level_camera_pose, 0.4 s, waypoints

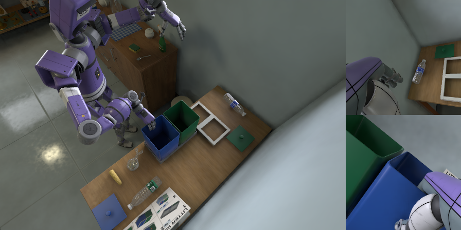R -106 945 442, 17 96 -20, 71 -26 -66, 0, tips 15 40 124, 18 53 124, 4 52 125, -12 51 122. L 6 598 818, 0 100 0, -98 0 17, 96, tips 15 12 123, 21 -106 124, 4 -106 125, -13 -107 122. Base. Camera 1145, 2 88 48, 100 -2 0
R473736360517596480571474434000t500500500i500500500m500500500r500500500 L501650454500600500402500517096t500500500i500500500m500500500r500500500 B500500500

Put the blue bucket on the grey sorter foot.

R473737360517596480571474434000t500499500i500501500m500501500r501500500 L501649454
